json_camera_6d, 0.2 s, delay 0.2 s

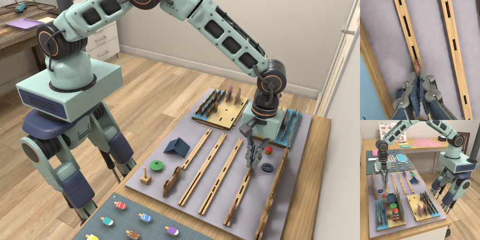R 214 122 839, -1 80 60, -89 -28 37, 2. Base. Camera 662, 1 -80 -60
{"arm": {"position": [0.214, 0.122, 0.839], "rotation": [-0.464, 0.530, -0.709, -0.886, -0.284, 0.367], "gripper": 0.002}, "base": [0.000, 0.000, 0.000]}

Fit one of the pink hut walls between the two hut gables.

{"arm": {"position": [0.216, 0.073, 0.840], "rotation": [-0.359, 0.561, -0.746, -0.933, -0.219, 0.284], "gripper": 0.000}, "base": [0.000, 0.000, 0.000]}
